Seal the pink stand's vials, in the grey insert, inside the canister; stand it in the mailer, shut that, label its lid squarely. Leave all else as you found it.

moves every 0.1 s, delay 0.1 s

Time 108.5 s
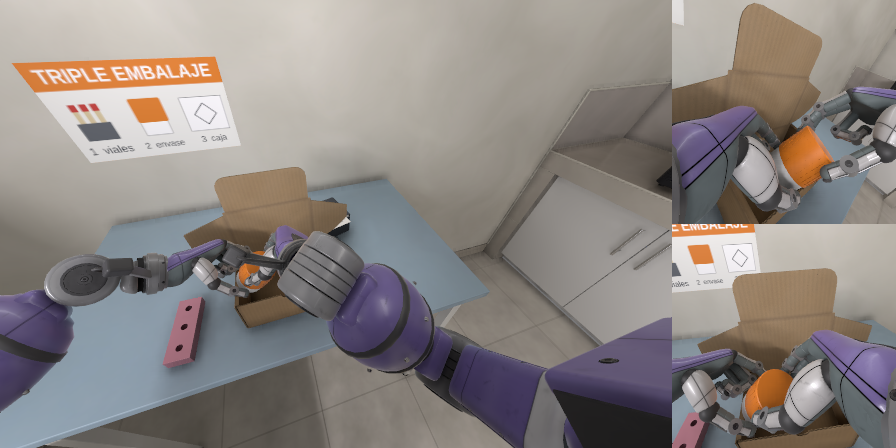C542 R467584314441580508509496600049t529510624i522576625m505572624r489543556e546600277 L458593314579560489485501401035t512486624i513416625m506455563r490457556e388569227

Rt492546487 Lt503516500i501488500m500501506r500503506
Lm500500506r500502508
Rt493546487 Lt501506500i501496500m500500506
Li501502500m500500505r500500504
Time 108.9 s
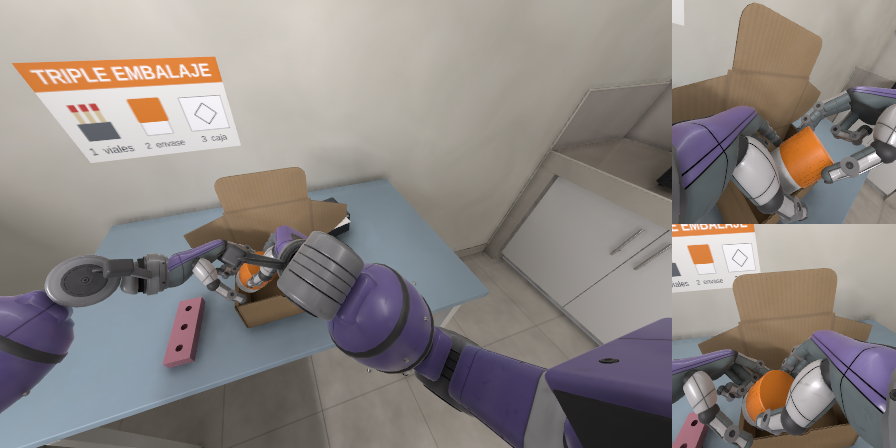C542 R467584314441580508509497600050t522510624i522576625m505573625r489543556e546600277 L458593314579560489485501401055t515501624i514405625m506456571r490459564e388569227

Rt495546487i499475493m500480493 Lt500498500m500500504
hold
Lr500500501
Lm500500501
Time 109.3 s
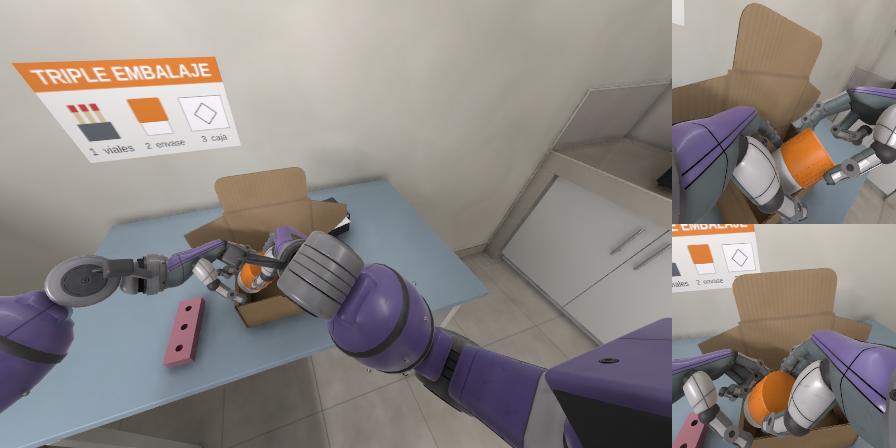C542 R467584314441580508509497600050t516510624i523575625m505575626r489543556e546600277 L458593314579560489485501401052t515499624i515408625m506456574r490460565e388569227

Rt500538491i499480495m500482493r500500499
Rt500533494i499482496m501484495 L494496501501497500500t500501500i500499500
L484490502502496500500
Rt502536493i498481496m500483495 L477483505506500502500t500503500i500497500
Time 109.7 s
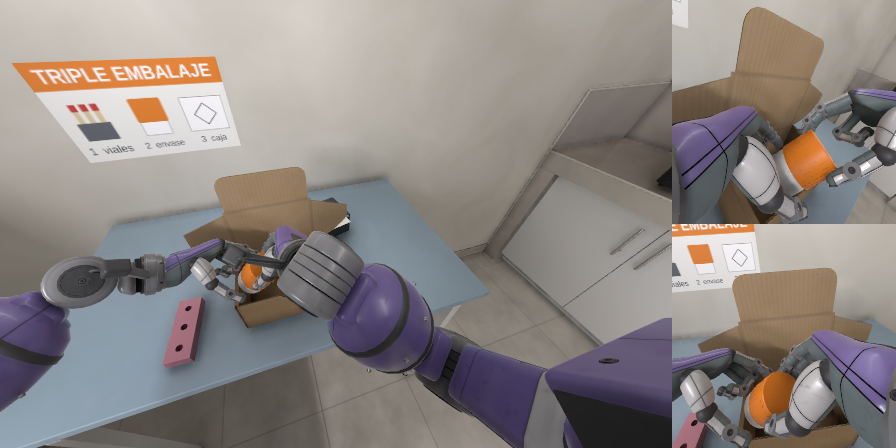C542 R467584314441580508509497600051t513509624i525574625m507575626r489543555e546600277 L454590315579561493488503401053t515500624i515407626m506456574r490460566e387568225

Rt504541490i497480495m499481493 L476476507511506505500t500501500i500499500
R500501502501496499500t505545488i497478494m499479492r500500501 L481473510517511509500t500503500i500497500
R500501505503490497500t506547487i497477494m499478492 L488474510521515512500t500501500i501500500
R501502509506483494500 L492475511524517514500t500503500i500497500
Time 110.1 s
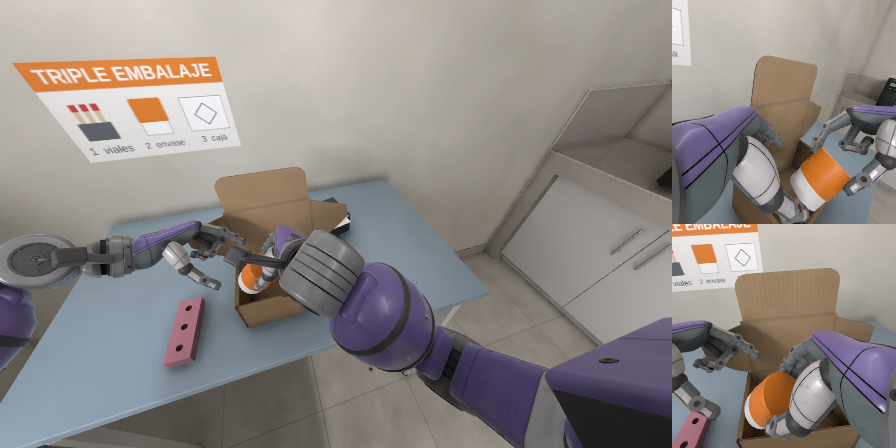C542 R467585315442581506503495600050t512509624i524574625m507575625r489543556e548600278 L447582319571570496474521406057t515502624i515404626m506456574r490460566e386566228

R500503511507476493500t507547487 L492476510525517515500t500501500i500499500
R500504511508473492500 L493479510524517515500t501504500i500496500
R500504511508471491500 L493481510524517515500t500501500i500499500
R500503511509471491500 L492484510525518515500t500504500i500497500
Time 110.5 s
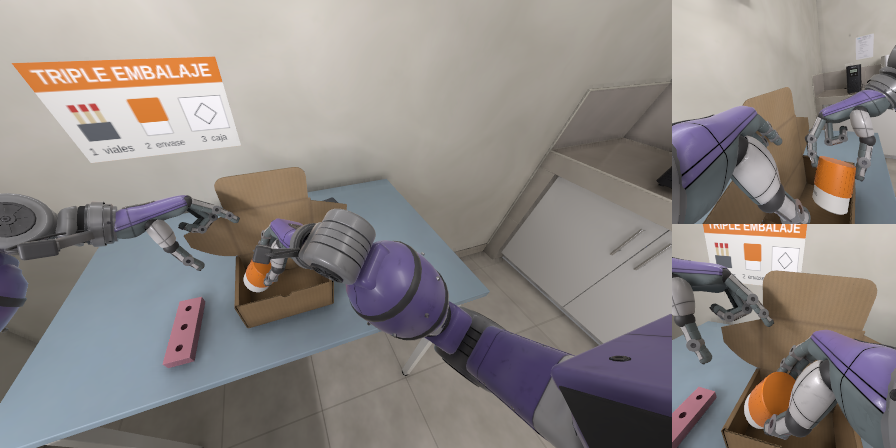C542 R467587319452588495466486593050t514509624i524574626m507575625r489543556e558594286 L443573323555583508446542427062t515505624i515401625m506456574r490460566e388565234

R499503510508471492500 L492487509525518515500t500501500i500499500
R499503509508471492500 L492490509525517514500t500503500i500497499e504496514
R499503510508470491500 L492493509525517514500t500501500i500499500
R499503510509471491500 L491497509525517515500t500503499i500497499
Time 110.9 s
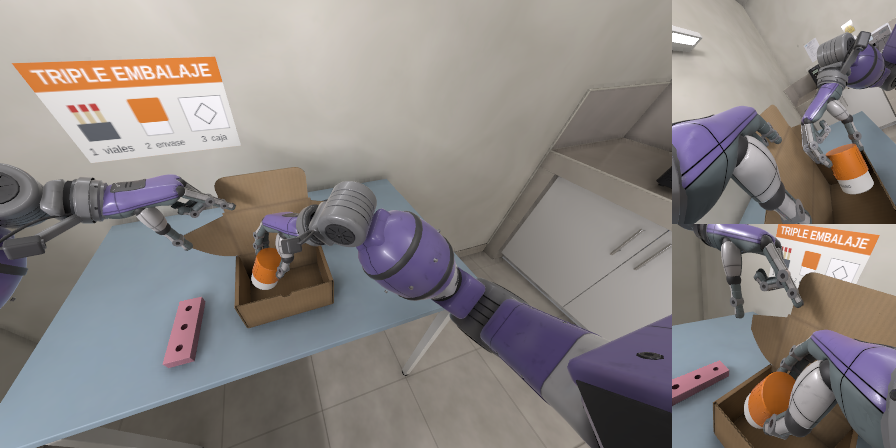C542 R467589323469594489426483565051t514509624i524575626m507575625r489543556e563586294 L439569328540587529420549465066t515508624i515398625m506456574r490460566e390565240

R499504509509471491500 L492500509525517515500t501500500i500501500
R499504509508471491500 L492501509524517515500t500503499i500497499
R499504509508471491500 L492502509524517515500t500500501i500501500
R499504509508471492500 L492502509521515513500t500503499i500496499
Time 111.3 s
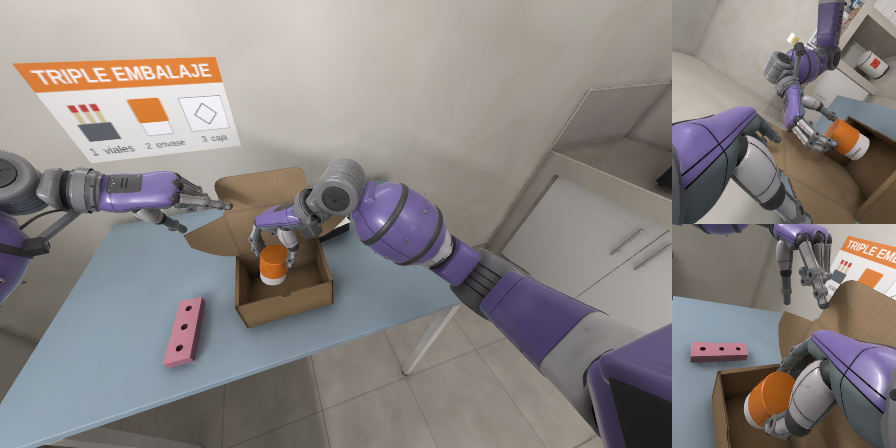C542 R467590326484598490406488532051t514509624i524575626m507575625r489543556e561577302 L436569332532582548407538498069t515510624i515397624m506456574r490460566e392565245

R499505508509472492500 L493502507517512510500
R499512508508474492500 L496501504512508507500
R499523507507477493500t507547487i497476493
R500533505505484495500 L500500500
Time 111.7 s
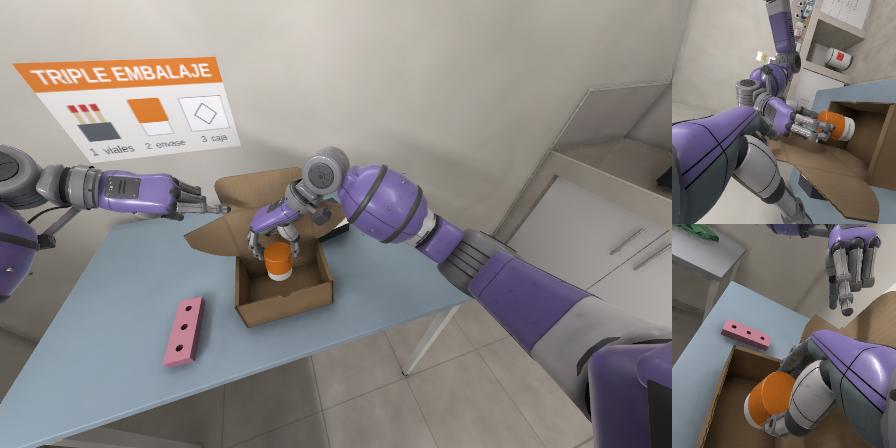C542 R468596330497600498400497495051t515509624i524575626m507575625r489543556e556572306 L434569335531575558405527515072t515512623i515394624m506456574r490460566e393565246

R500539502503492497500
R500538501
R500533500 L500500500
R500525500
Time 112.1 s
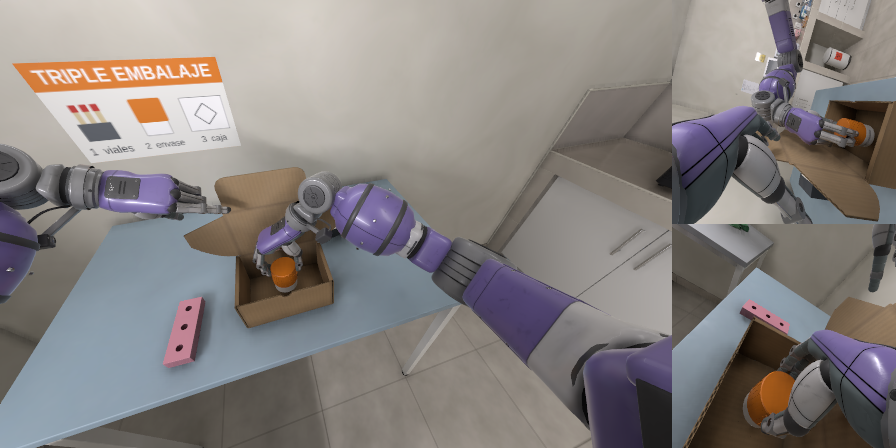C542 R467611331500600500401500488051t517509625i524575626m507574625r489543556e555577303 L434569335531576558405527515072t515512623i515394624m506456574r490460566e393565246

R500519500t503545488i497478494m499480493
R500511500t501523497i498489498m499490497
Rt500499500i501500500m500499500
Ri500501500m500501500
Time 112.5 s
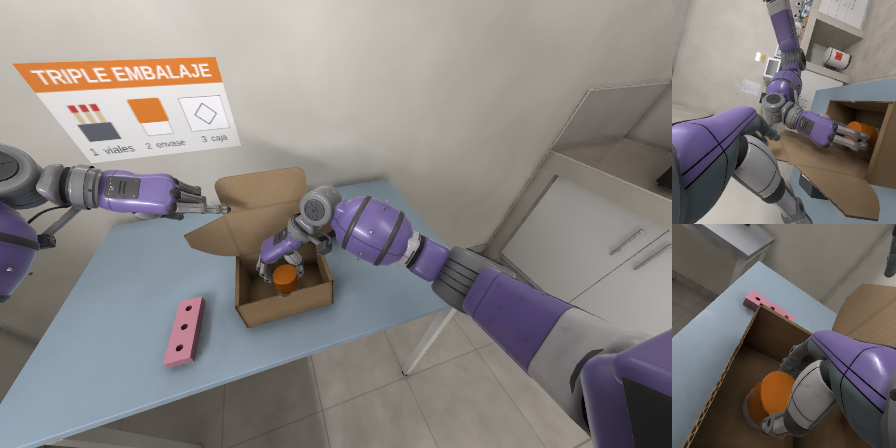C542 R467616331500600500401500488052t517508624i524575626m506575626r489543556e555579302 L434569335531576558405527515072t515512623i515394624m506456574r490460566e393565247

Rt500499500i500501500m501502500
Rt500499500i500502500m500502500
Rt500498500i500503500m500503500
Rt499495500i500510500m500510500r500498504
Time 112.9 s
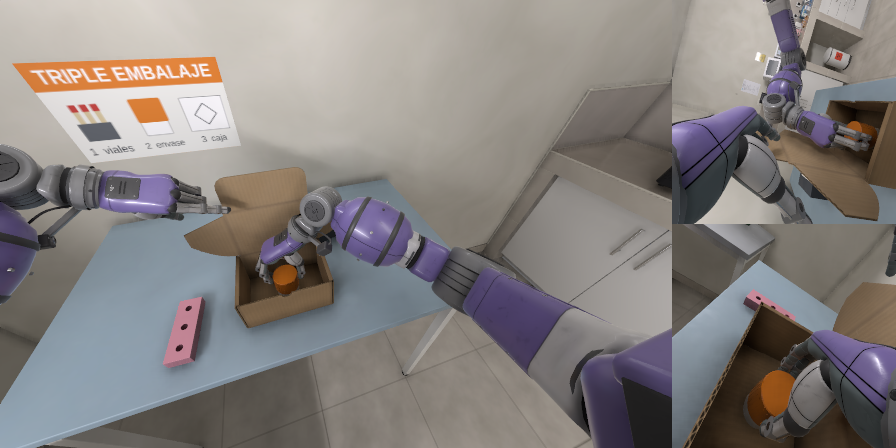C542 R468616331500600500401500488057t517505624i524578626m507577626r489543556e555579302 L434569335531576558405527515072t515512623i515394624m506456574r490460566e393565246

Ri500512500m500513500r501497506
R500500500t498499500m500510500r501497507
Ri499504500r500499506
Rt499502500r500500504
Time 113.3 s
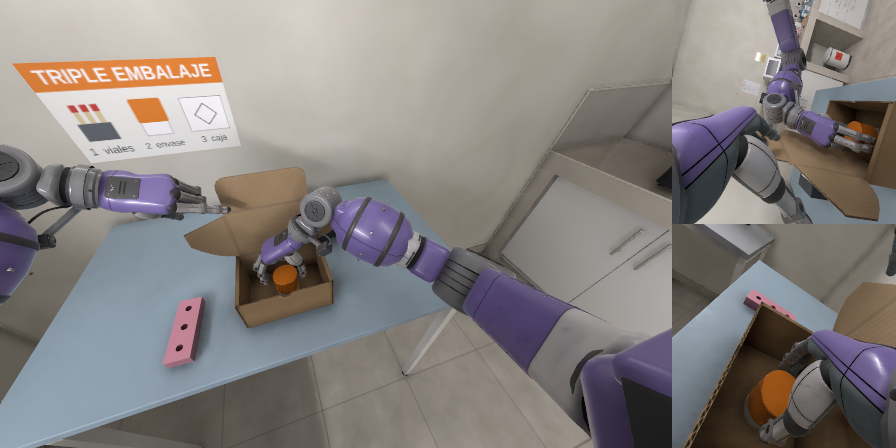C542 R468616331500600500401500488072t515502624i524590626m507589626r490540563e555579302 L434569335531576558405527515072t515512623i515394624m506456574r490460566e393565246

Rt500502500
hold
Rt500501500r500500501
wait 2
R500494500
R500484500
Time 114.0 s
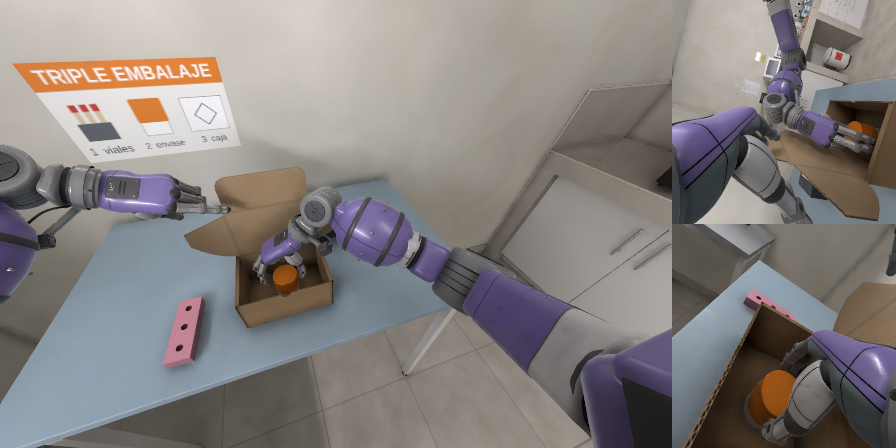C542 R468615331500600500401500488071t515504624i523590626m507589626r490540566e555579302 L434569335531576558405527515072t515512623i515394624m506456574r490460566e393565246

R500473500500499500500
R501466500500499501500
R504460501501496504500
R509456501502491508500t500499500i500501500m499501500
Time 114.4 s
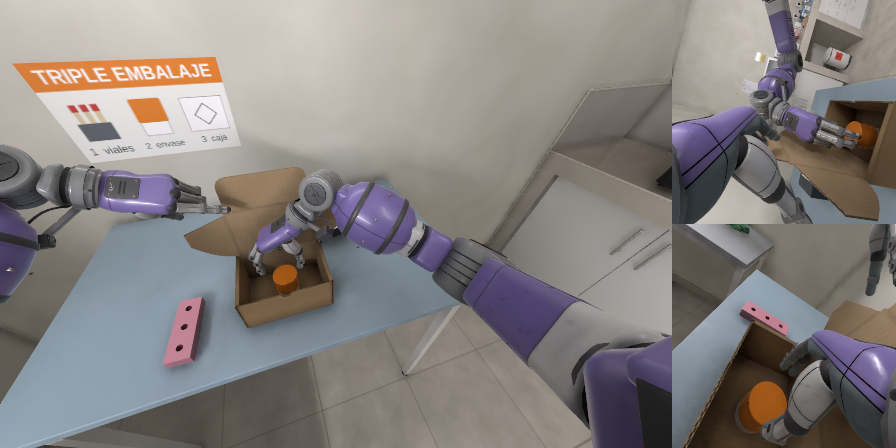C542 R468602331498600501401498485071t515504624i523590626m507589626r490540566e556574305 L434569335531576558405527515072t515512623i515394624m506456574r490460566e393565246

R514452502503488512500
R516453503504486514500
R520454508507485516500t500498500i500502500m500502500
R524461513510485516500t500499500i500501500m500501500
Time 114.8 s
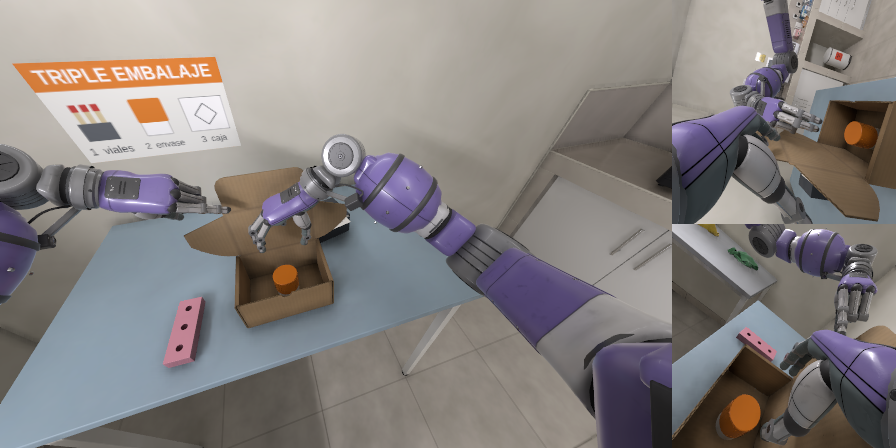C542 R474582333478597506408481466073t515503624i523591626m506591626r490540566e562570306 L434569335531576558405527515072t515512623i515394624m506456574r490460566e393565246

R529469521513486516500t500498500i500502500m500502500
R533477528516487516500
R534485532518489515500t500497500i500502500m500503500
R533491533518491513500t500499500m500501500
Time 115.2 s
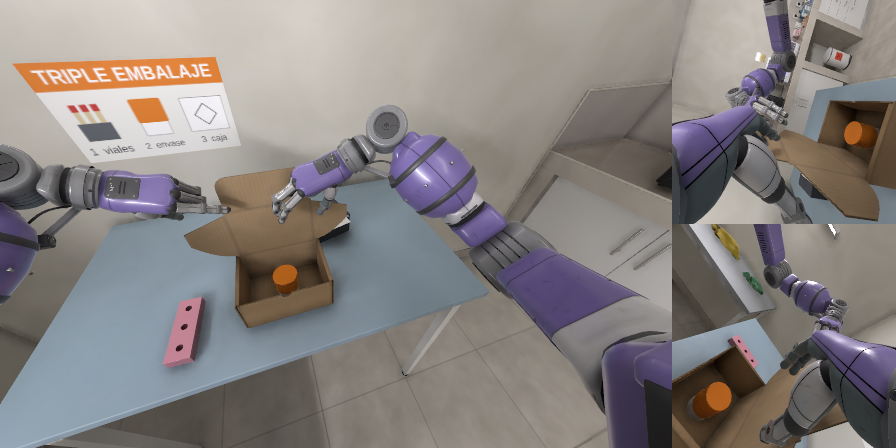C542 R486572344454587520422471445077t515501624i523593626m506593626r490540566e571569304 L434569335531576558405527515072t515512623i515394624m506456574r490460566e393565246

R528495528516493511500t500498500i500502500m500502500
R522496523512495508500
R513498514508497505500
hold
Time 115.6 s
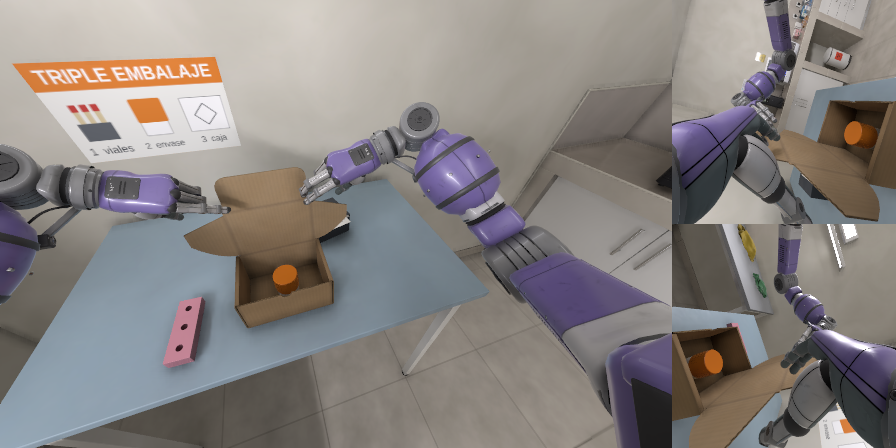C542 R495569353442576530430473434080t515499624i524594626m506594626r490540566e574569303 L434569335531576558405527515072t515512623i515394624m506456574r490460566e393565246

R501500501
hold
hold
Rm500498499
Rt500497500i498504500m499484496
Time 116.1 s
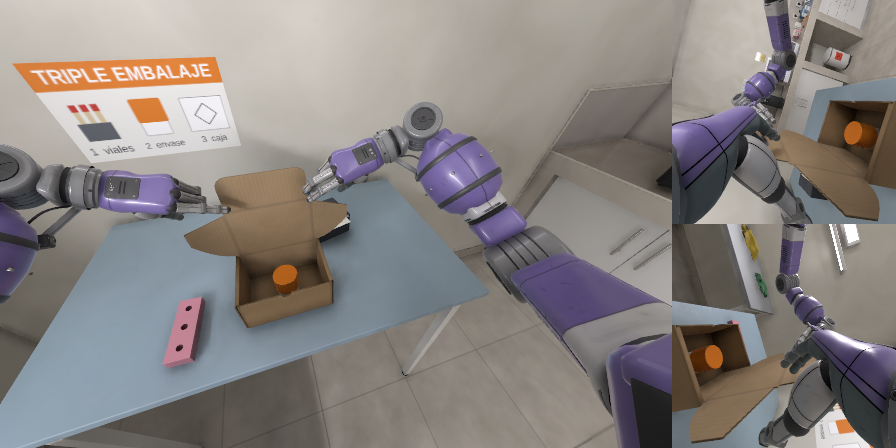C542 R495569354442575531430473434080t515499624i524594626m506594625r490540566e574569303 L434569335531576558405527515072t515512623i515394624m506456574r490460566e393565246

Rt500493500i495508499m499460479
Rt500490499i493510498m500455464
Rt500492498i494507498m501468460
Rm501487469
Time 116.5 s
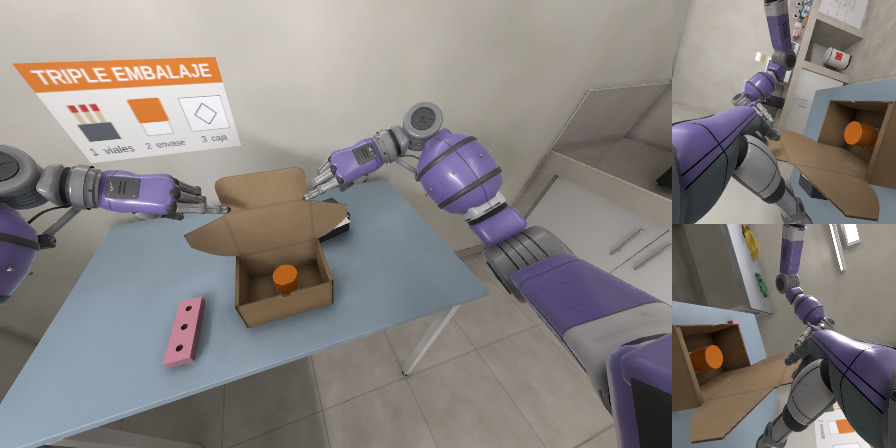C542 R495569354442575531430473434071t515490624i517605624m505547591r490540566e574569303 L434569335531576558405527515072t515512623i515394624m506456574r490460566e393565246

hold
Rt500499500m500499493
hold
hold
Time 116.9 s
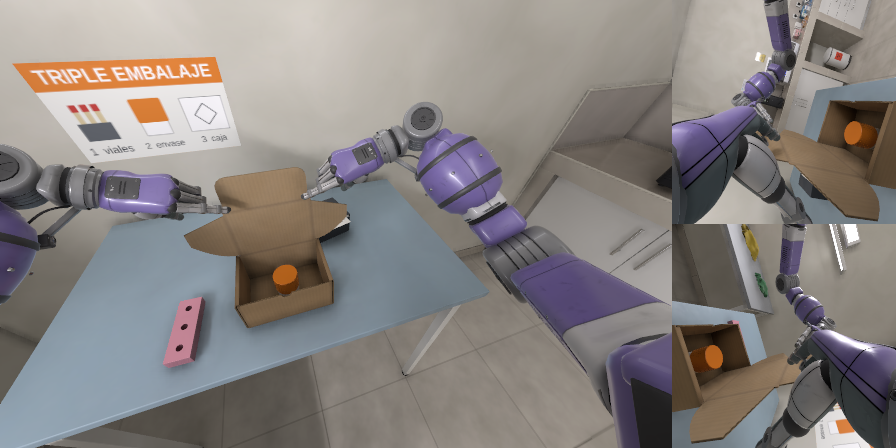C542 R495569354442575531430473434072t515487623i516606624m506543575r490540566e574569303 L434569335531576558405527515072t515512623i515394624m506456574r490460566e393565246

R497504500 L502504502500501500500
R494509499 L503508504
R494516501 L502516505
R495520504 L500520506
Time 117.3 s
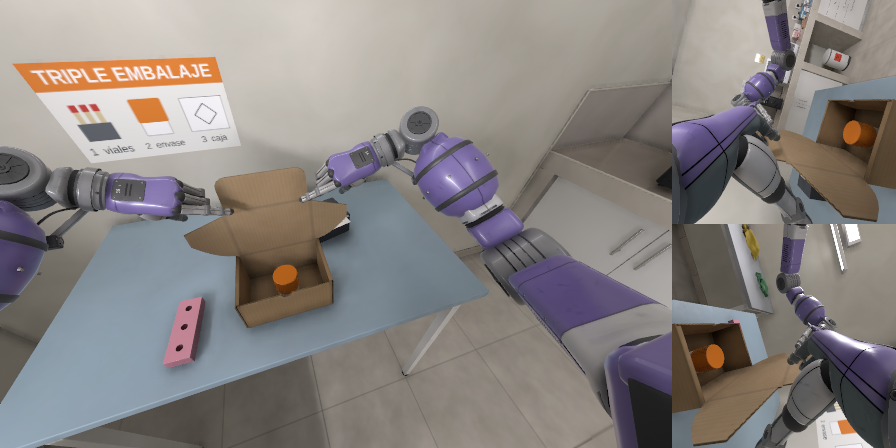C542 R493573354442575531430473434072t515488623i516606624m506543575r490540566e573570303 L434572336531576558405527516072t515512623i515394624m506456574r490460566e394566247

R496521505499502500500 L500521505500499500500
R497517504499505500500e503505496 L500516505499496500500
R497508500497513499500 L502509502497487499500e494503487
R497502496495522498500 L505502499495478499500
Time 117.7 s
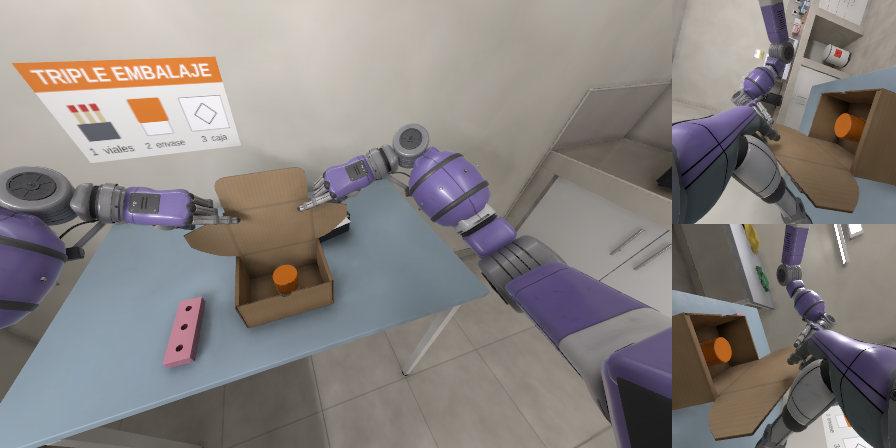C542 R492579355447577535422472444072t515488623i516606624m506543575r490540566e574573300 L435579338524577559404528503072t515512623i515394624m506456574r490460566e395569245

R498498490494526498500 L508499492494474498500
R499499486495526499500 L509498489495474498500
R497500484494525500500 L511499488495474497500
R495500484493524501500 L514500490495475495500
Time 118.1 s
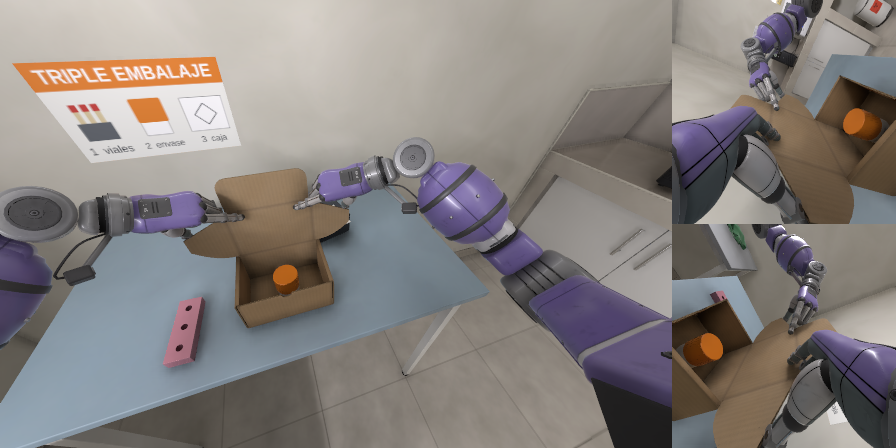C542 R492579351462581545408471474073t514487623i516606624m506543575r490540566e582575294 L437579334507581558409529470072t514513622i516395624m506456574r490460566e390569235

R491499484492524504500i499500500 L516499492495476492500
R489498484492523507500t502502501 L517498493497478489500
R491495487492517513500 L514496494500483485500t503497501
R496494491493510518500t503503501 L509494495504489481500
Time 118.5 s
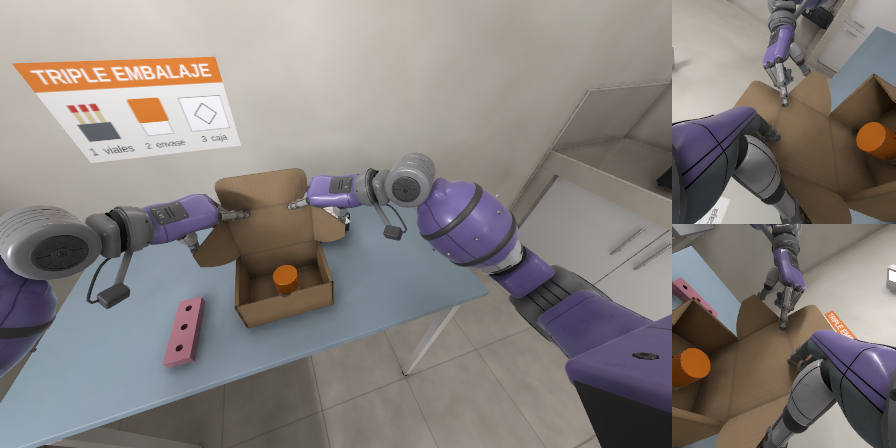C542 R488578345467582546408460506073t514486622i515605624m506543575r490540566e583580290 L443578331502583556427540444074t514514622i515395624m506456574r490460566e390572231

R500494494494503522500t503503501 L504493495508497478500
R502494495495498525500t502503501 L501493495510502476500t502496501
R504494497496496527500t502504501e509514475 L498494495511504476500
R505495499496496527500e503517475 L496495497511504475500t501499500e510518479
